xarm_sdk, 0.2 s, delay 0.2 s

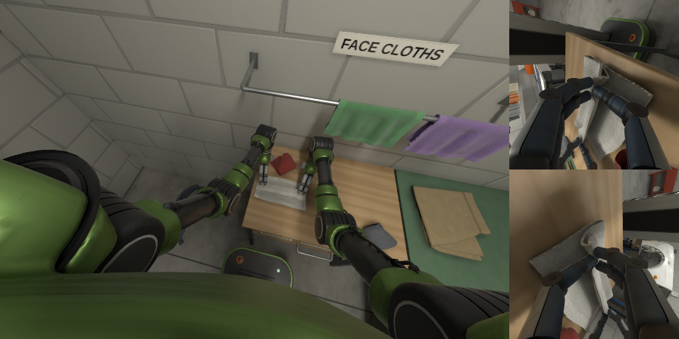R 483 -120 844, -78 14 -62, -61 11 79, 0, tips 0 -6 145, 12 8 146, -12 8 147. L 486 71 844, -78 -13 -61, 60 10 -79, 0, tips 0 7 144, 12 -10 147, -12 -10 147. Base. Head 14 60. Camera 100 16 1637, 48 12 -87, 24 -97 0
right.set_servo_cartesian([482.7, -119.8, 844.4, 128.0, -0.1, -100.1])
right.set_gripper_position(0)
right.move_thumb(0.0, -5.6, 144.7)
right.move_index(11.5, 7.8, 146.2)
right.move_middle(-11.5, 7.6, 146.9)
left.set_servo_cartesian([486.4, 70.9, 844.4, -127.6, -0.2, 99.6])
left.set_gripper_position(0)
left.move_thumb(0.0, 6.8, 144.4)
left.move_index(11.5, -9.6, 146.6)
left.move_middle(-11.5, -10.1, 147.4)
base.move(0.0, 0.0, 0.0)
head.move(13.9, 60.0)

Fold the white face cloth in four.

right.set_servo_cartesian([501.3, -121.2, 830.0, 126.3, 0.0, -100.0])
right.set_gripper_position(4)
right.move_thumb(0.0, 20.0, 128.9)
right.move_index(11.5, -13.0, 135.7)
right.move_middle(-11.5, -14.8, 135.2)
left.set_servo_cartesian([505.0, 71.4, 829.8, -126.2, -0.2, 99.7])
left.move_thumb(0.0, -19.0, 128.9)
left.move_index(11.5, 11.6, 135.8)
left.move_middle(-11.5, 13.4, 134.9)
base.move(-0.1, 0.1, 0.0)
